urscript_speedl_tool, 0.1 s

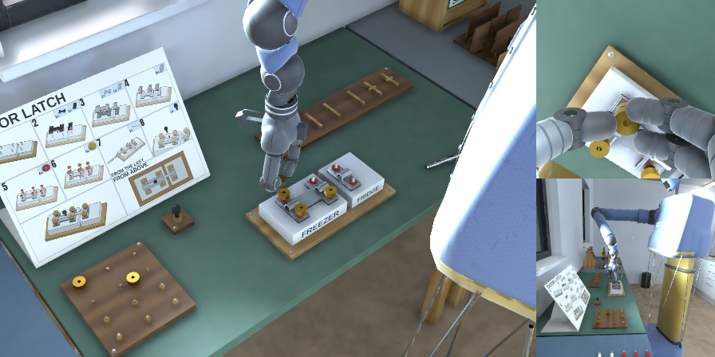R 28 1000 1001, -1 100 0, 31 0 95, 10, tips 0 -19 159, 15 9 160, -15 18 161. Base. Camera 1111, 1 71 71, 100 -1 0

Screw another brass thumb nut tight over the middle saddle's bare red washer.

speedl(in_tool([-0.161, 0.136, 0.029, -0.01, 0.01, -1.32]), a=5)
rq_move(255)
set_thumb([0.000, 0.000, 0.000])
set_index([0.000, 0.000, 0.000])
set_middle([0.000, 0.000, 0.000])
set_base([0.000, 0.000, 0.00])
